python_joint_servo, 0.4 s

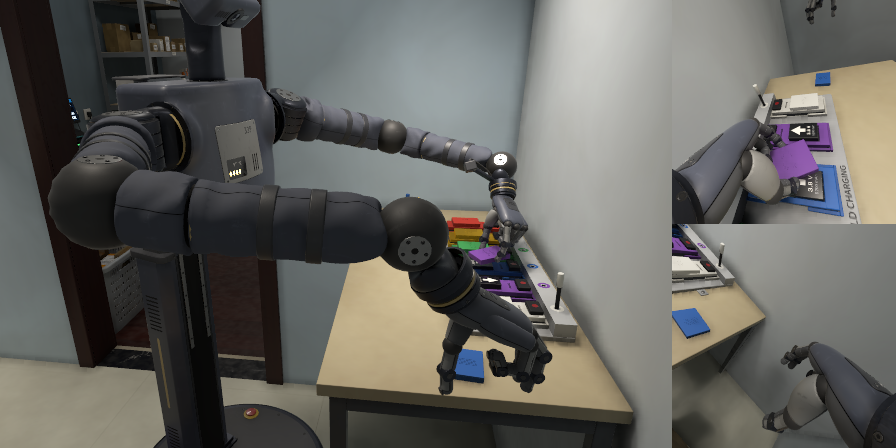R joints 90 47 -96 74 98 -48 -11, 671 -260 983, 0 -1 -100, 82 57 0, 79, tips 15 0 125, 24 93 126, 6 94 126, -10 40 66, -21 39 60. L joints 64 56 -71 66 119 -65 -41, 575 331 900, -25 -26 -93, -71 70 0, 30, tips 15 -17 124, 15 -79 125, 6 -45 62, -10 -43 56, -22 -42 51. Torso joints 705. Base. Camera 730 -745 1346, -44 83 -34, 89 46 -1
right.servo_j([1.579, 0.823, -1.675, 1.294, 1.709, -0.842, -0.187])
right.gripper.move(0.079)
right.move_thumb(0.015, 0.000, 0.125)
right.move_index(0.024, 0.093, 0.126)
right.move_middle(0.006, 0.094, 0.126)
right.move_ring(-0.010, 0.040, 0.066)
right.move_little(-0.021, 0.039, 0.060)
left.servo_j([1.122, 0.977, -1.240, 1.147, 2.070, -1.140, -0.721])
left.gripper.move(0.030)
left.move_thumb(0.015, -0.017, 0.124)
left.move_index(0.015, -0.079, 0.125)
left.move_middle(0.006, -0.045, 0.062)
left.move_ring(-0.010, -0.043, 0.056)
left.move_little(-0.022, -0.042, 0.051)
torso.move(0.705)
base.move(0.000, 0.000, 0.000)

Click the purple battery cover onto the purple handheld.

right.servo_j([1.579, 0.823, -1.676, 1.297, 1.707, -0.842, -0.184])
right.gripper.move(0.080)
left.servo_j([1.218, 0.694, -1.296, 0.911, 2.070, -1.396, -1.001])
left.gripper.move(0.015)
left.move_thumb(0.019, -0.061, 0.107)
left.move_index(0.022, -0.032, 0.106)
left.move_little(-0.021, -0.042, 0.051)
